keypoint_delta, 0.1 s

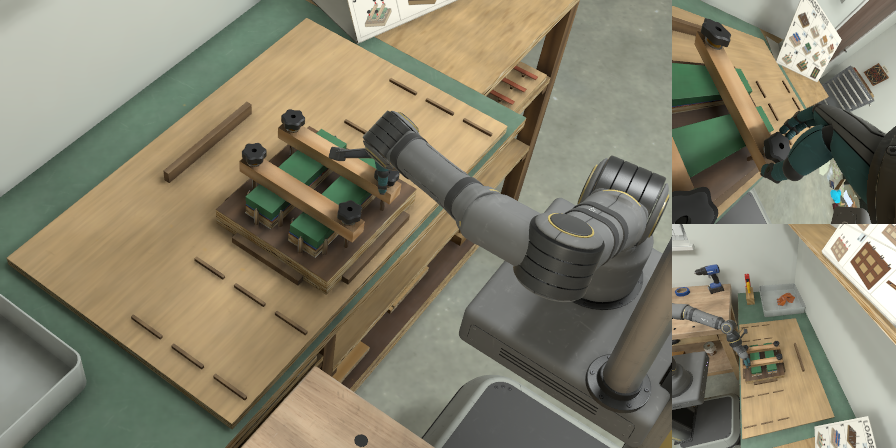R 152 1183 1067, 0 100 0, 26 0 97, 49, tips 12 8 104, 17 70 105, 4 70 105. Base. Camera 1326, 5 78 63, 100 -6 0

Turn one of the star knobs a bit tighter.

R500499500532500505468500497t500500500i500500500m500501500 B500500500
